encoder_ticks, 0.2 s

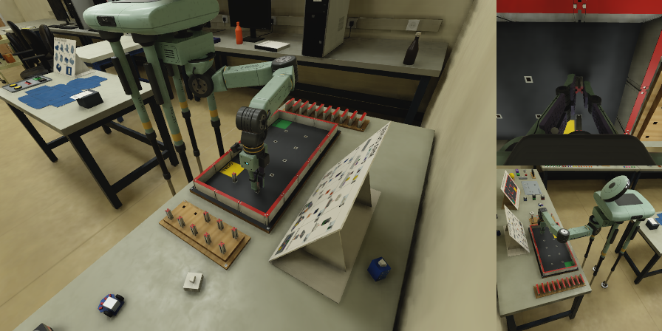R joints -22 99 91 104 81 87 98, 652 -253 811, 0 0 -100, 0 -100 0, 11. Torso joints 594. Base. Camera 1001 -729 1382, -48 60 -64, 82 57 -7
1801,3175,3079,3236,2974,3039,3160,11,594,0,0,2048

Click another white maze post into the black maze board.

1800,3176,3078,3236,2973,3039,3160,25,595,0,0,2048
